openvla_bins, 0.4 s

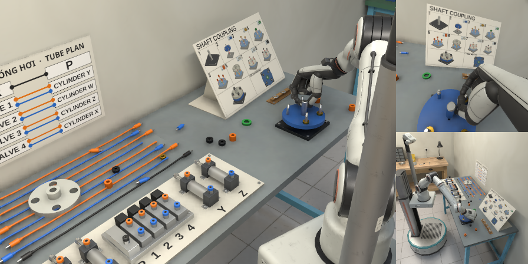R 367 -99 1592, -30 87 39, -44 -49 75, 0, tips 26 54 153, 27 76 155, 9 64 90, -14 61 80, -31 59 73. Base. Camera 880, -4 -83 -56

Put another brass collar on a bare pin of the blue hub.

128 131 130 128 128 128 0 126 129 130 127 132 130 128 127 138 128 126 137 128 126 135 128 128 128
